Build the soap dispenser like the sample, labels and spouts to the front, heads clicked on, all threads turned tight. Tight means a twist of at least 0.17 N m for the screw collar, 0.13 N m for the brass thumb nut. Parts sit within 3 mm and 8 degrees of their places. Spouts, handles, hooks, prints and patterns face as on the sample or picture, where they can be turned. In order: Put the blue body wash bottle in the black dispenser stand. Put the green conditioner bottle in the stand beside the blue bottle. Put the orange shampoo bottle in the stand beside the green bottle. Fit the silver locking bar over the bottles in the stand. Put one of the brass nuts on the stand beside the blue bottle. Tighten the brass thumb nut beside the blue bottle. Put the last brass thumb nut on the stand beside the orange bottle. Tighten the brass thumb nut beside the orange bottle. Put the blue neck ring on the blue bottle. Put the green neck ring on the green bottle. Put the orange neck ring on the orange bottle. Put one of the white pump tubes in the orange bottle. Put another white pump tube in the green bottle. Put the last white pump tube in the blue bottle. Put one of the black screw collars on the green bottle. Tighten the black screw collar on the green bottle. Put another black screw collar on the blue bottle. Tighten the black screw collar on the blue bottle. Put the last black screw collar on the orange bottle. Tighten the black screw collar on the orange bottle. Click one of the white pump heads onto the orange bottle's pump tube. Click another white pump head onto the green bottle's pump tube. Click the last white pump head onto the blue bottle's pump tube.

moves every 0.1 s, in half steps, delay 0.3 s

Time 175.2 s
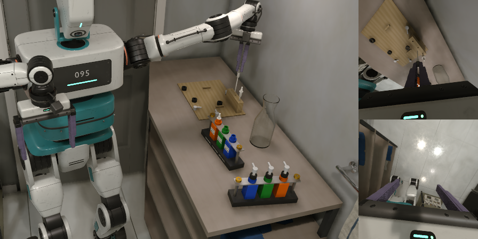C535 R426707489500600500413500450128e353651472 L583716656495595470598500482007e549648611

L432482426499498502500
L440482421499498502500
L451480414499498502500
L461478409499498504500e452476416
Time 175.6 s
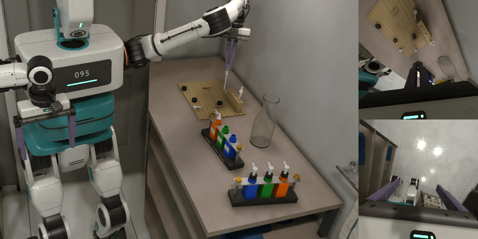C535 R426707489500600500413500450128e353651472 L566712641496595470599499485007e544639591

L473478404499496504500e440470421
L485478402e442484421
L500480401499498502500e442488430
L512480401499498502500e440486442
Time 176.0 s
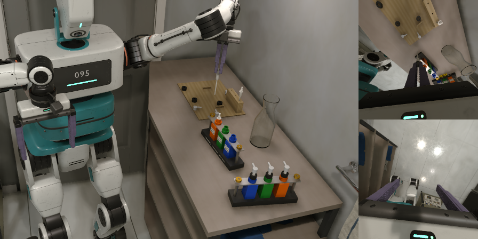C535 R426708489500600500413500450128e354651472 L558707624496595470599500487007e534633572

L522480404499498502500e450498447
L531482407e457500460
L540486408498498499500e460494474
L543492415498496499500e474504476
